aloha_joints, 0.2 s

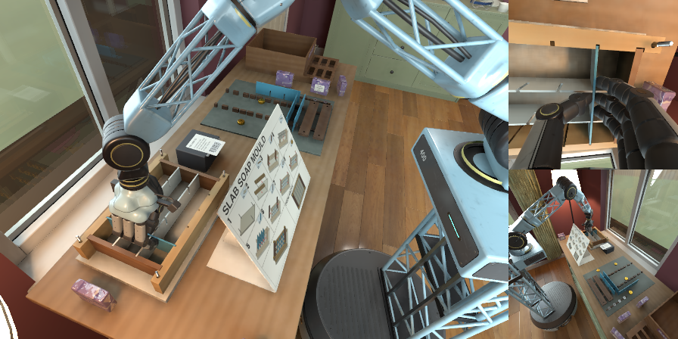R joints 9 58 28 84 -28 42 -49, 831 145 84, 4 10 -99, 24 96 11, 1, tips 0 -13 176, 30 11 178, 0 11 178, -30 11 178. Torso joints 602. Base. Camera 549 500 726, 4 -70 -72, -99 -12 6
[0.158, 1.017, 0.493, 1.466, -0.489, 0.726, -0.849, 0.00, 0.000, -0.013, 0.176, 0.030, 0.011, 0.178, 0.000, 0.011, 0.178, -0.030, 0.011, 0.178, 0.602, 0.000, 0.000, 0.000]

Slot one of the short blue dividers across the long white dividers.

[0.159, 1.016, 0.493, 1.468, -0.489, 0.725, -0.849, 0.02, 0.000, -0.014, 0.176, 0.030, 0.013, 0.178, 0.000, 0.012, 0.177, -0.030, 0.012, 0.177, 0.601, 0.000, 0.000, 0.000]
